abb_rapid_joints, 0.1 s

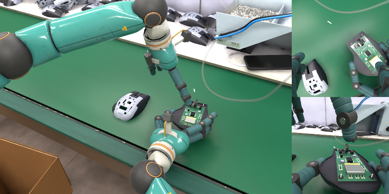R joints 59 27 -39 105 -31 -58 149, 658 -43 45, 98 13 -14, 14 -99 9, 85, tips 0 -35 146, 12 73 147, -12 60 147. L joints 117 31 -61 58 -108 89 -68, 685 12 109, 25 -5 -97, -47 -88 -7, 126, tips 0 75 145, 12 -74 147, -12 -74 146. Torso joints 334. Camera 118 -303 618, 63 44 -65, 53 -85 -6
T_ROB_R: MoveAbsJ [59.1,27.0,-39.4,105.1,-30.9,-58.4,148.8], vmax, fine, tool0;
T_ROB_R: g_MoveTo 85.0;
T_ROB_R: Set_thumb [0.0,-35.4,145.8];
T_ROB_R: Set_index [11.5,73.3,146.7];
T_ROB_R: Set_middle [-11.5,60.2,146.6];
T_ROB_L: MoveAbsJ [117.0,30.8,-61.1,58.0,-107.5,89.2,-68.1], vmax, fine, tool0;
T_ROB_L: g_MoveTo 126.1;
T_ROB_L: Set_thumb [0.0,75.1,145.2];
T_ROB_L: Set_index [11.5,-73.9,146.6];
T_ROB_L: Set_middle [-11.5,-73.9,146.2];
Set_torso [333.7];

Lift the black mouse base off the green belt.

T_ROB_R: MoveAbsJ [58.7,29.2,-39.4,107.3,-28.1,-56.6,147.7], vmax, fine, tool0;
T_ROB_R: g_MoveTo 70.1;
T_ROB_R: Set_thumb [0.0,-5.6,136.4];
T_ROB_R: Set_index [11.5,72.9,146.9];
T_ROB_R: Set_middle [-11.5,17.6,144.2];
T_ROB_L: MoveAbsJ [116.5,32.8,-60.9,59.0,-105.5,90.1,-76.1], vmax, fine, tool0;
T_ROB_L: Set_thumb [0.0,75.0,145.2];
T_ROB_L: Set_index [11.5,-73.3,146.3];
T_ROB_L: Set_middle [-11.5,-73.8,146.3];
